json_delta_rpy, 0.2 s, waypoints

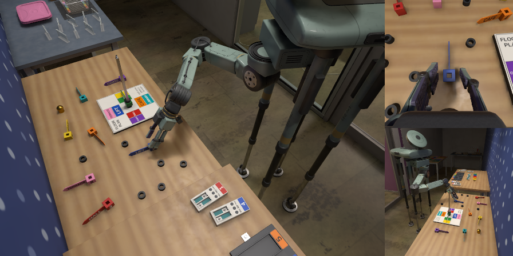R 681 84 60, 54 19 -82, 33 -94 0, 48. Base. Camera 589 793 944, -8 -65 -76, -99 11 0

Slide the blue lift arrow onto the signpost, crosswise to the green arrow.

{"arm": {"position": {"x": -0.4, "y": -1.0, "z": -24.4}}, "base": {"forward": 0.0, "left": -0.1, "turn_left": 0.0}}
